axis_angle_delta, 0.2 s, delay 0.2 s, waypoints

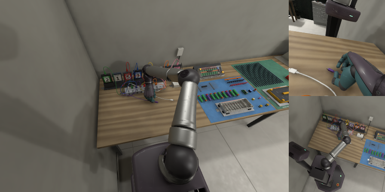R 516 -41 28, -14 -31 -94, -91 42 0, 5, tips 17 32 106, 18 60 108, 7 44 74, -10 40 66, -21 39 59. Base. Camera 17 139 760, 60 -12 -79, -19 -98 0

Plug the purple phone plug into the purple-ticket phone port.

position: -0.2 -1.5 -1.6; rotation: 0.22 -0.01 -0.97 1.0; gripper: 0.0; thumb: 0.0 0.5 0.0; index: 0.0 -0.4 0.0; middle: 0.0 0.0 0.0; ring: 0.0 0.0 -0.1; little: 0.1 0.1 -0.1
base: -0.1 0.0 0.0
